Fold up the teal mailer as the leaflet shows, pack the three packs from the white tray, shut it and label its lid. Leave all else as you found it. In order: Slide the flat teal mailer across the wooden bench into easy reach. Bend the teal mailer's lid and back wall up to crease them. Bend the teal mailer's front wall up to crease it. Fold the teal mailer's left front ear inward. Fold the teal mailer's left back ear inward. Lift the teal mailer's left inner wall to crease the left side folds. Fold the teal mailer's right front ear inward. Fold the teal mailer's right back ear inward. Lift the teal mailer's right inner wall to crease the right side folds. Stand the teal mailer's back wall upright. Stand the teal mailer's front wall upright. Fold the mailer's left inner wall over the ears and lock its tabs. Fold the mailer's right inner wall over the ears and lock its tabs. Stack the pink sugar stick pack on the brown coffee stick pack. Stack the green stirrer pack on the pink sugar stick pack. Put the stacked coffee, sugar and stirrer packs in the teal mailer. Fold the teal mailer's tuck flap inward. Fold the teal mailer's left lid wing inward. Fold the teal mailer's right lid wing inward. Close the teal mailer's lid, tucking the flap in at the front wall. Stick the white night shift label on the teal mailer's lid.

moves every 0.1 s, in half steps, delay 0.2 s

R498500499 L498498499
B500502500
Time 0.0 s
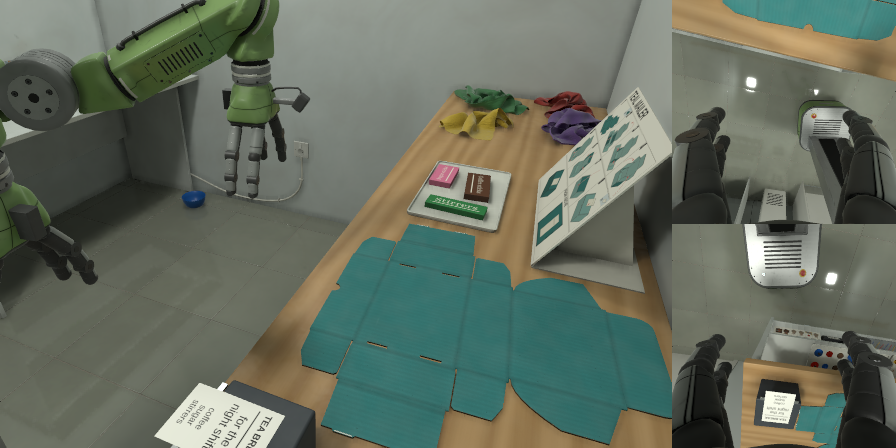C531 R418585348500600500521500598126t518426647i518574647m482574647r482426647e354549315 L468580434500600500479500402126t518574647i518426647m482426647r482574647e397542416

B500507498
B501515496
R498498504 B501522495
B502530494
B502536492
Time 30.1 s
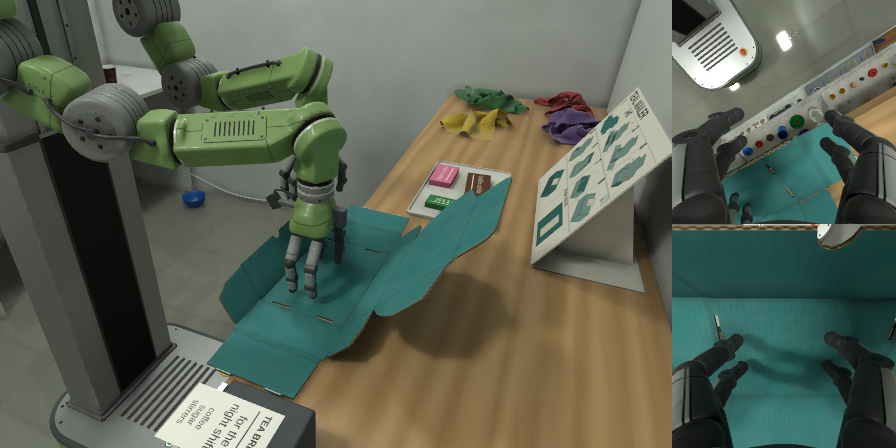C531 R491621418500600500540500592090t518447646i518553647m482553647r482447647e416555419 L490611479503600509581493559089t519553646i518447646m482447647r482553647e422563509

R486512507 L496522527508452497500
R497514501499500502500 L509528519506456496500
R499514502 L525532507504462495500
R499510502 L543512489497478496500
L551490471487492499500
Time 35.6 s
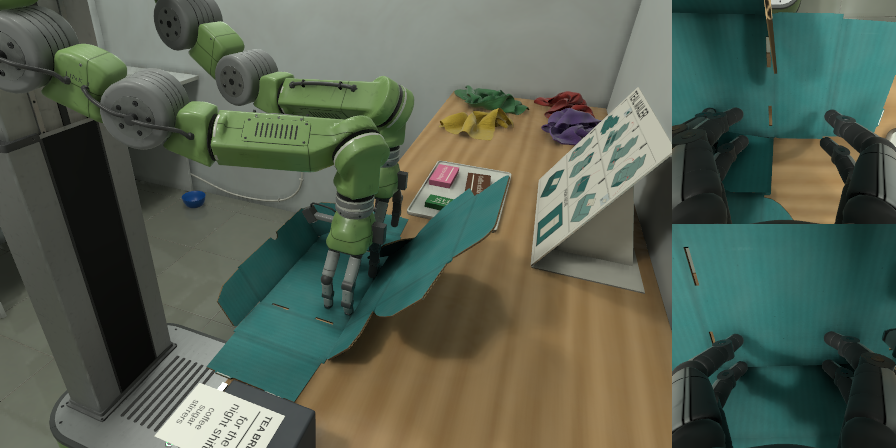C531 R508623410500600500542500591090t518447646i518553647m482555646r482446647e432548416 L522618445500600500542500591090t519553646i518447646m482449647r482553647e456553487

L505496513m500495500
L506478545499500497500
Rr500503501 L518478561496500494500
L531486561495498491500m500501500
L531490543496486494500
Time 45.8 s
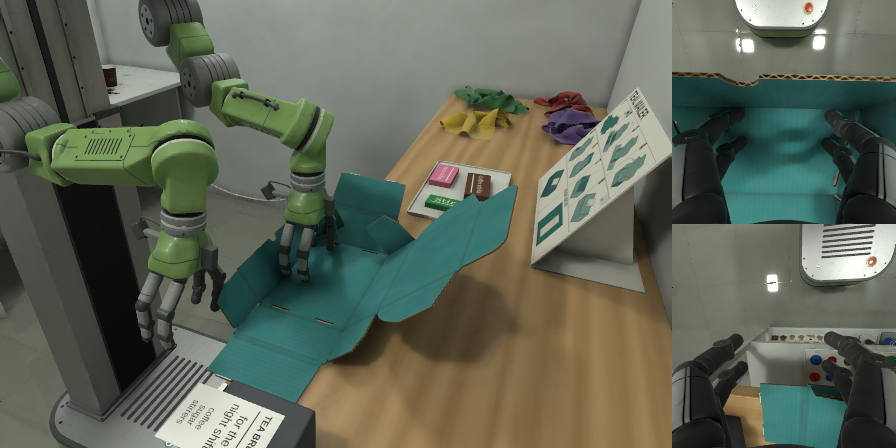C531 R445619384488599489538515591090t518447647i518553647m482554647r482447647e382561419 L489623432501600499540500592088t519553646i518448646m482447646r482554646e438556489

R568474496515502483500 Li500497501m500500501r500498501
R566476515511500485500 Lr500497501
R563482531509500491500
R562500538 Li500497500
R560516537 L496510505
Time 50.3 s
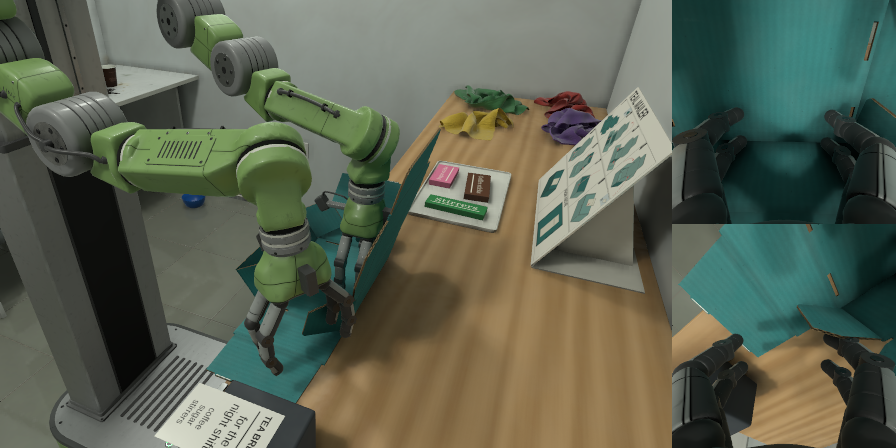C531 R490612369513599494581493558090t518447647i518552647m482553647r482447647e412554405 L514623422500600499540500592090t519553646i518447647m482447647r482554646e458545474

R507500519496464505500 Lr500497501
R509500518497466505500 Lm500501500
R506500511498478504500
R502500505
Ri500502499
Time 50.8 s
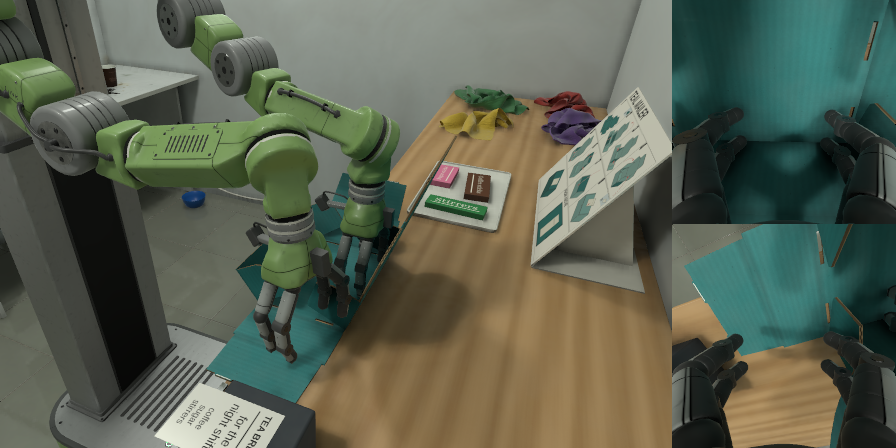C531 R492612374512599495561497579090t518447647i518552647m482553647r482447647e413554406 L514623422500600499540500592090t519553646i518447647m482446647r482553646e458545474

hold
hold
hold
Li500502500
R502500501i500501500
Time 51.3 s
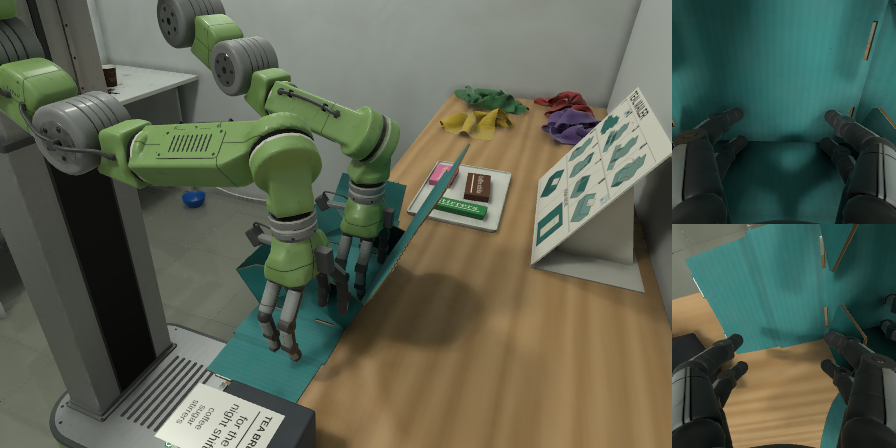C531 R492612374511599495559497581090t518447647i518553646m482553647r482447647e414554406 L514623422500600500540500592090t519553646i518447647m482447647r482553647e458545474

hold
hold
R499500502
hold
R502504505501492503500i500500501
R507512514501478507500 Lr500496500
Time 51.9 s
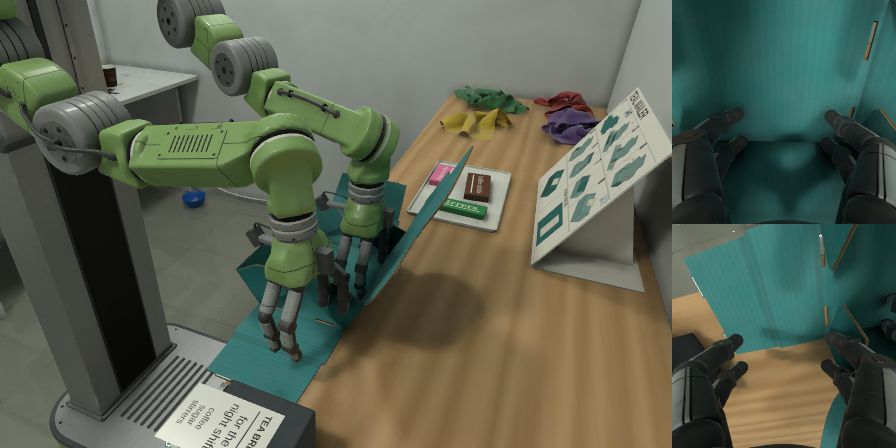C531 R492612374511599495559497581091t518447647i518554646m482553647r482447647e414554406 L514623422500600500540500592090t519553646i518447646m482447647r482554647e458545474

R509516524501472512500 Lr500496501
R509516537503472512500 Lm500501500
R509512546503480512500
R514508551502490510500
R518510546504498506500
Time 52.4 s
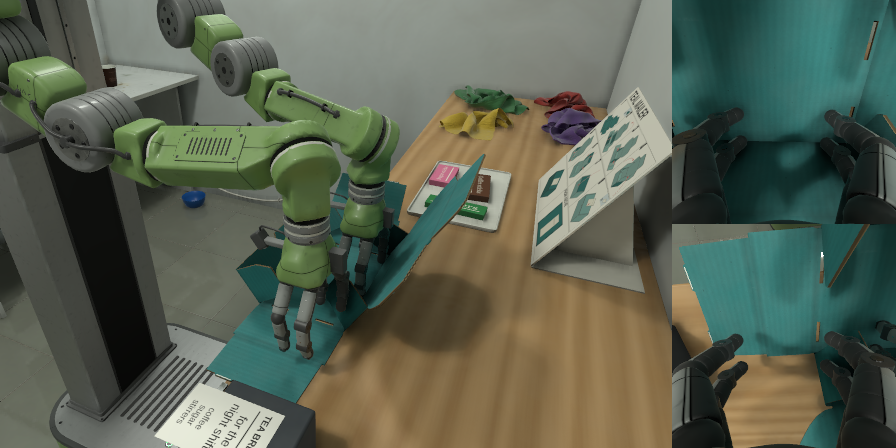C531 R494616380504600499542500591091t518447647i518554647m482552647r482447647e418553406 L514623422501600500540500592090t519553646i518447646m482447647r482553647e458545474

R523514535m500503500 Lr500496500
R524516524
R522514515 Li500502501
R504502495498500499500m500502499
R481484475m500502499
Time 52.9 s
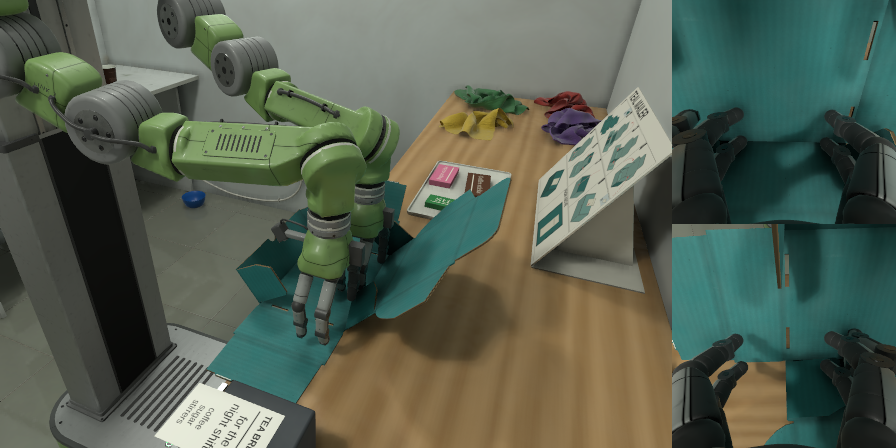C531 R499620390500600501540500592091t518447647i518554647m482553647r482447647e425551409 L514623422500600500540500592090t519553646i518447646m482447646r482553646e458545474

R466476455498500495500
R471482440497500492500 Li500503501
R483490441497508492500 Lm500500501
R493492457499522493500m500499500 Lm500499500r500497501
R497490472499532493500
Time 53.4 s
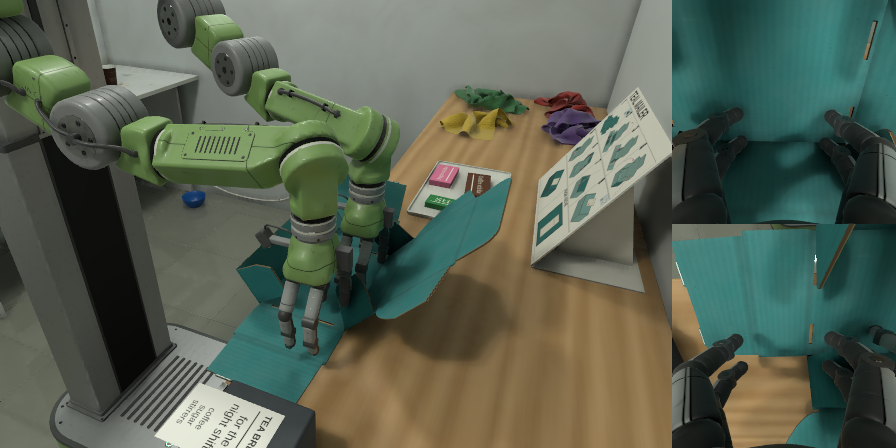C531 R494616378505600499542499591091t518447647i518554647m482555646r482447647e419552406 L514623422500600499540500592090t519553646i518447647m482448647r482552646e458545474

R498490477499534493500 Li500503500
R498490477501534494500
R498490475501534494500
R498490475501536494500 Lr500498501
R498490475501536494500
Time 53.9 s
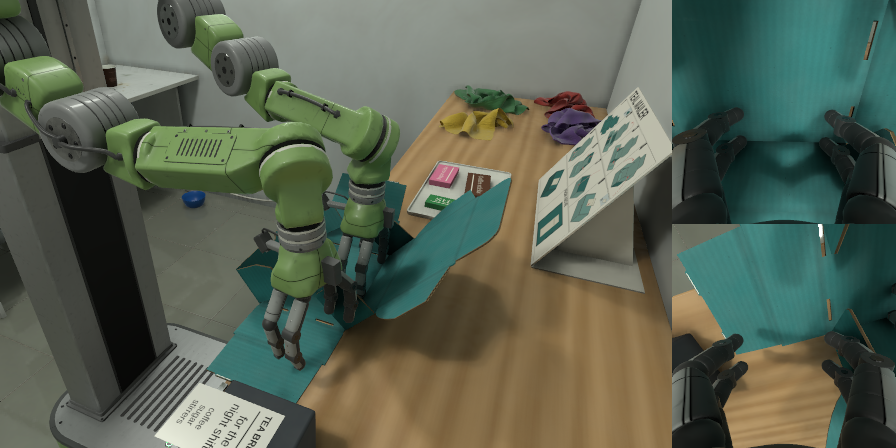C531 R494613371510599497567496574091t518447647i518554647m482554646r482447647e417552404 L514623422500600500540500592090t519553646i518447646m482447647r482552647e458545474

R497484483501520498500
R495474496500494504500
R496466505501476507500 Lr500498500
R496464509500468509500
R496466509500466509500
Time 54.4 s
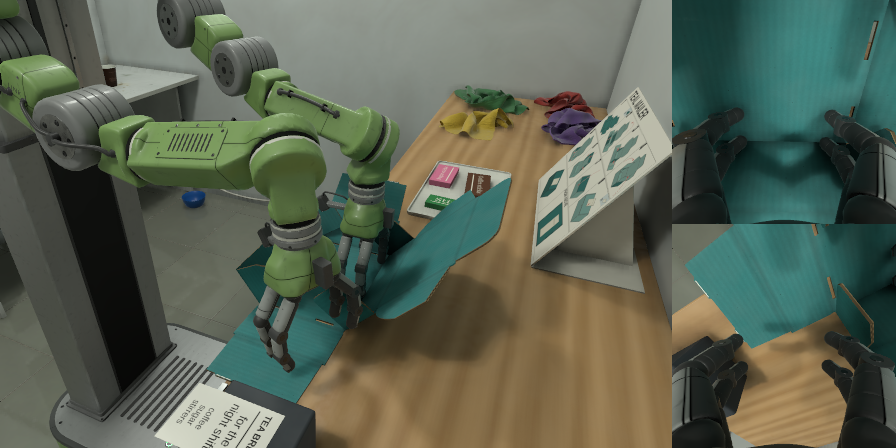C531 R493609367510599496574495567091t518447647i518554647m482554646r482447647e417551403 L514623422501600500540500592089t519553646i518447646m482447647r482553647e458545474

R496466509502466510500
R496470509503468508500 Lm500501500
R496472509501472507500
R496476509501476507500
R497480507501480507500
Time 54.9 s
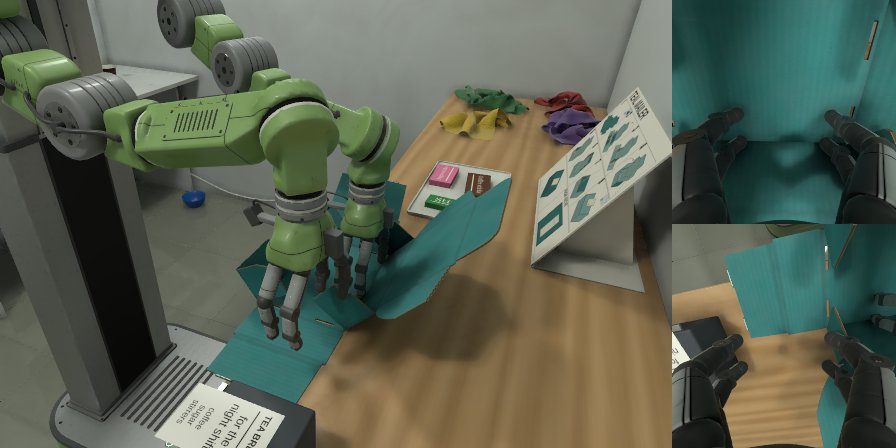C531 R492600370503600500550499587091t518447647i518554647m482554646r482447647e420546402 L514623422500600500540500592089t519553646i518447646m482447646r482553646e458545474

R497486505500486504500 Li500502501
hold
R499498502500498500500
hold
Lr500499501
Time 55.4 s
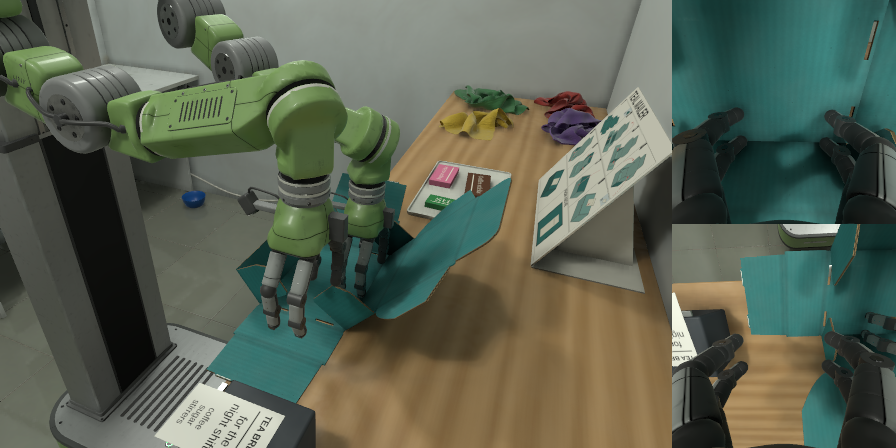C531 R491597371500600500540500592091t518447647i518554647m482554646r482447647e421544402 L514623422500600499540500592090t519553646i518447647m482447646r482553646e458545474

R477506498506500501500 Lm500499500
R435516496516502499500
R401524494523502498500
R391528493526502497500
R392530491526502497500
R395530488528500497500 Lr500499500
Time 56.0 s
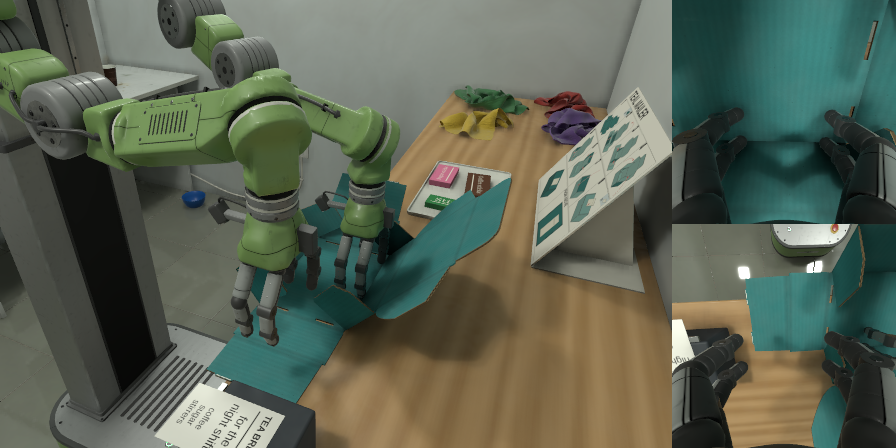C531 R480600370501600510541491591091t518447647i518554647m482554646r482447647e413547402 L514623422500600500540500592090t519553646i518447647m482447647r482553647e458545474

R400536478530500497500
R410546460533502496500
R423556447536504490500
R436562439536504484500
R452574447533504478500
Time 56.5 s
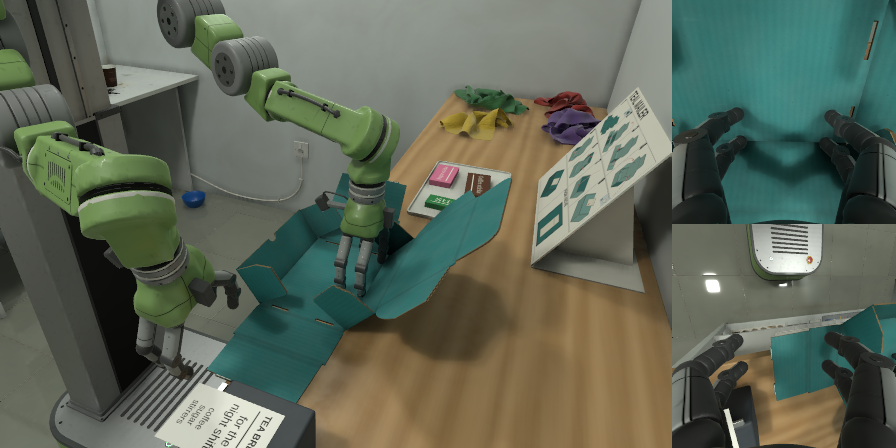C531 R453609365506593535541465584091t518447647i518554647m482554646r482447647e398551400 L514623422500600499540500592090t519553646i518447647m482447647r482552647e458545474

R476584462526502472500
R497594479518502475500
R511602490510502483500 Lr500499500
R518582508503500493500
R520544527499500497500
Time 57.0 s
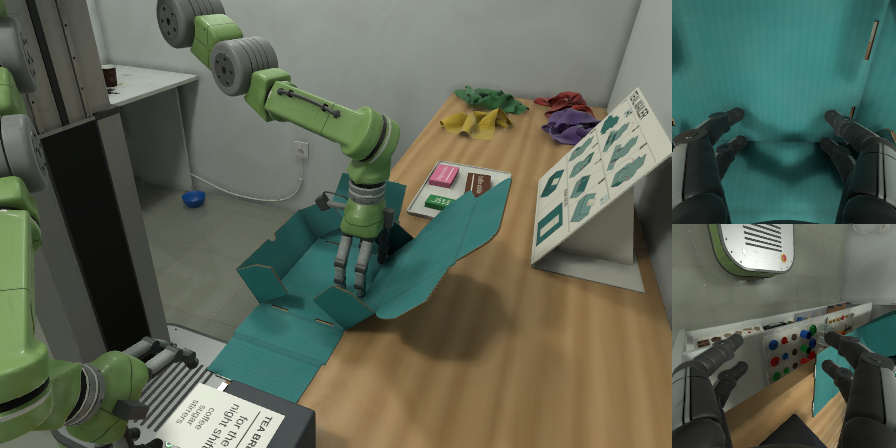C531 R444629354524576560532435569091t518447647i518554647m482554646r482447647e398555381 L514623422500600499540500592089t519553646i518447647m482447647r482553647e458545474

R516504532 Li500501500
R508478521
R505458513e489508532
R506446511497500501500e489506532
R509436519496500503500
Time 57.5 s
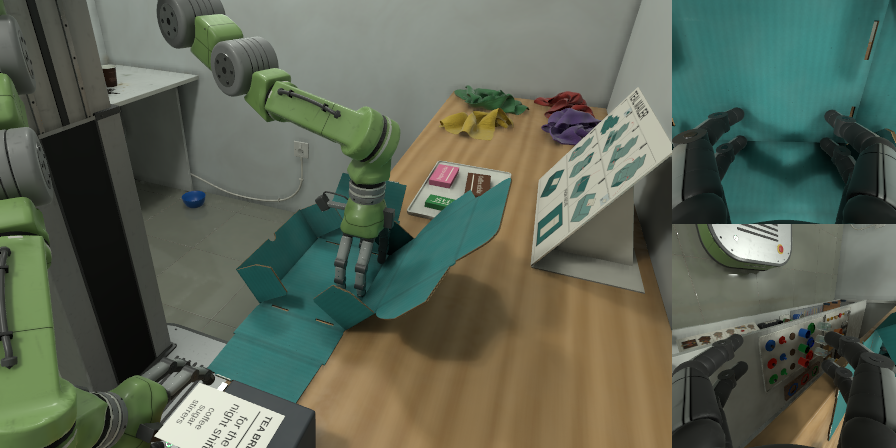C531 R448638358527574562530433568091t518447647i518554647m482553646r482447647e399557381 L514623422500600499540500592089t519553646i518447646m482447647r482553646e458545474

R511430527496500505500m500503501 Lr500499501
R516428536497498507500 Li500500501
R525430540497498512500m500504501
R530434545496498514500m500504500
R530438549496498514500
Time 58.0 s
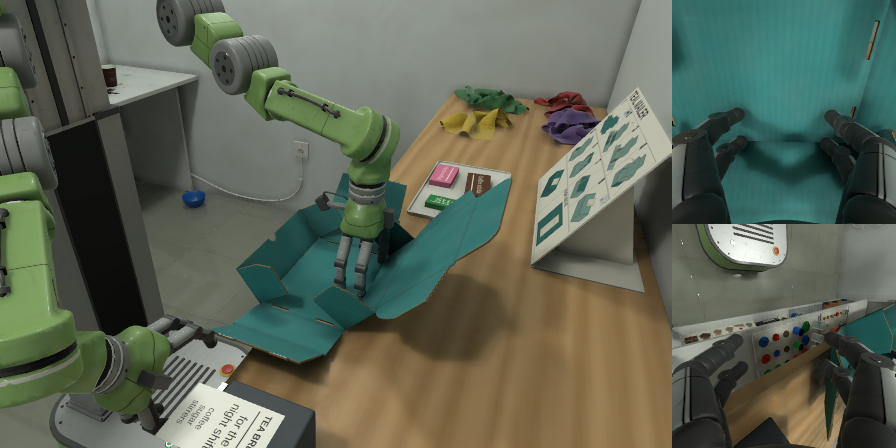C531 R450622362525577559532436570091t518447647i518554647m482551647r482447647e396557391 L514623422500600500540500591089t519553646i518448646m482447646r482553647e458545474

R528446557493498514500m500503499
R529454566490498517500
R531464572483498517500m500502499
R533474571477496516500m500501499
R531484565474496512500 Li500499500
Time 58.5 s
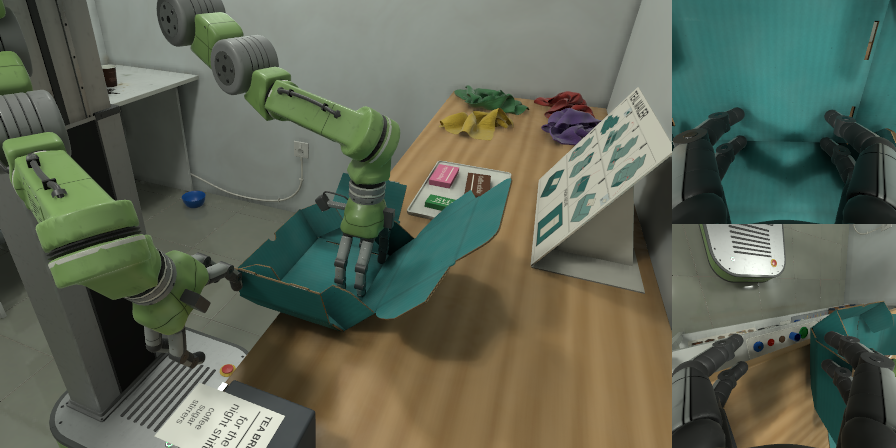C531 R458606377513584552540448575091t518447647i518554647m482554647r482447647e397550402 L514623422500600500540500591089t519553646i518448647m482447646r482553647e458545474

R528488557473496510500
R520494547478498505500m500501500
R515496538483498503500
R507494519490498502500
R496490494499500502500m500501500
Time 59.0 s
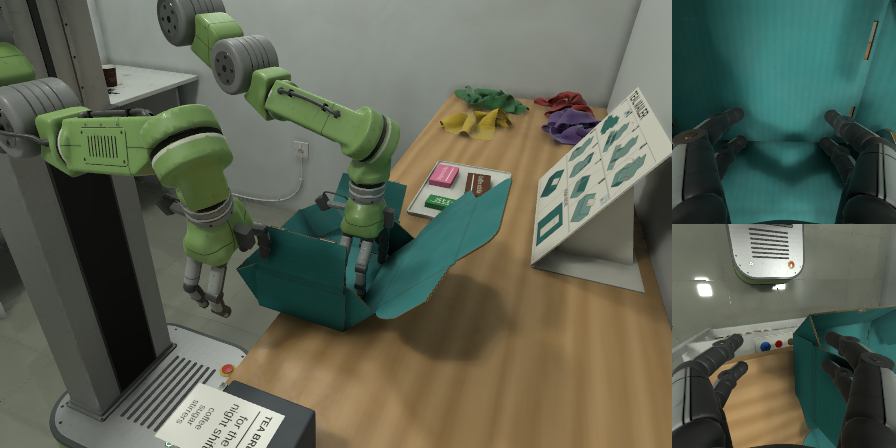C531 R464603390504594533542468585091t518447647i518554647m482553646r482447647e396551410 L514623422501600500540500591089t519553646i518447647m482447646r482553647e458545473

R486484469504500500500
R479478455509500500500
R477470445
R480462438
R488452435494500499500
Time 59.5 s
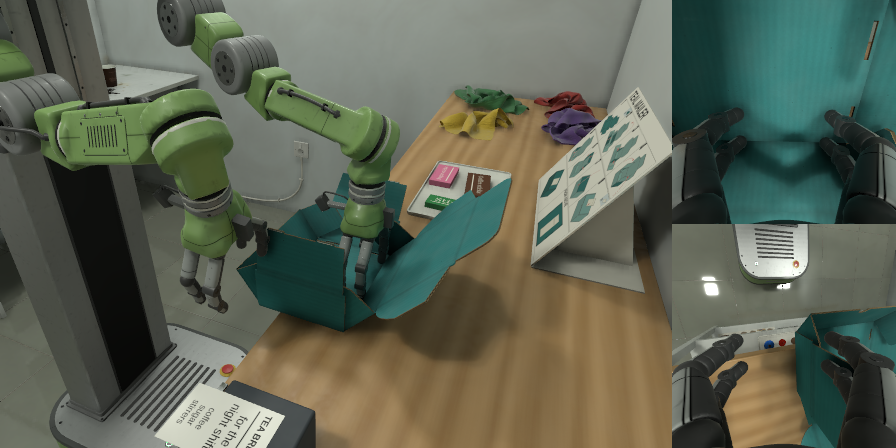C531 R462600387503594533542469586091t518447647i518554647m482553646r482447647e397548409 L514623422501600500540500591089t519553646i518447646m482447646r482553647e458545473

R497444437485498500500e516458479 Li500499501e500504500
R502454453484498501500m500500501
R503476479m500499500
R500496496496500500500m500499500
R499500502 Lr500500499
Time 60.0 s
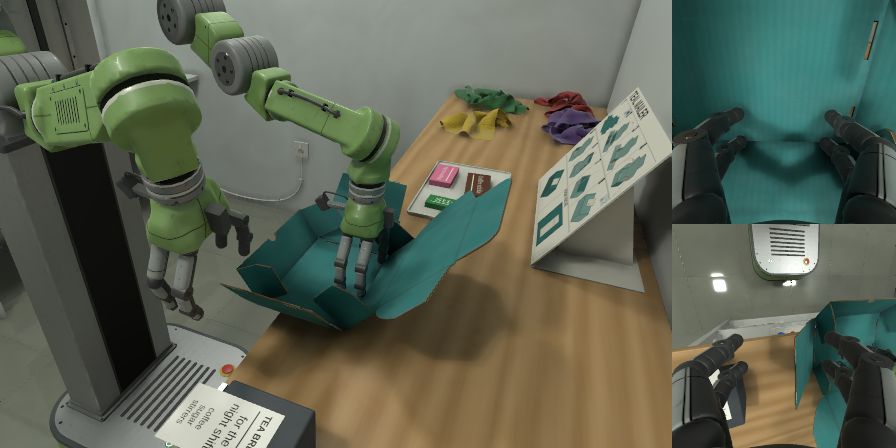C531 R460588371503596527541474588091t518447647i518554647m482554646r482447647e400540403 L514623422500600500540500591089t519553646i518447647m482447646r482553647e458545474

Li500499500
hold
R519506511495500502500t500505500i500496500m500494500r500506500 L496502505
R552516531488500503500t500511500i500490500m500489500r500511500 L496488505
R577522547480500504500t500511500i500490499m500488500r500512500 L485482508r500501501
